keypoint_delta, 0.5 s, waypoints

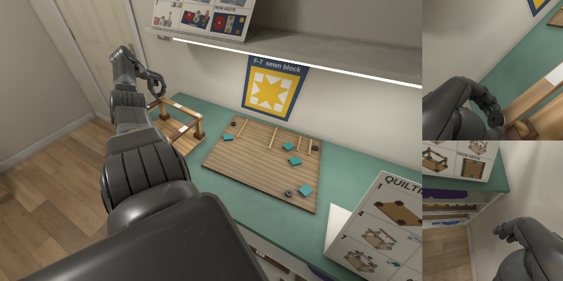R 430 414 -279, -24 97 -8, 92 26 30, 96, tips 15 -12 123, 21 106 124, 4 106 125, -13 107 122, -28 104 102. L -261 449 756, 0 100 0, -67 0 -74, 20, tips 15 -30 124, 23 -65 125, 6 -65 125, -10 -42 56, -22 -41 51. Base. Head 62 46. Camera 618, 0 72 69, 100 0 0

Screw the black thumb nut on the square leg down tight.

R500500500 L501499501510501488491501513t500503501i500497500m499497501r500501500l500500500 B500500500
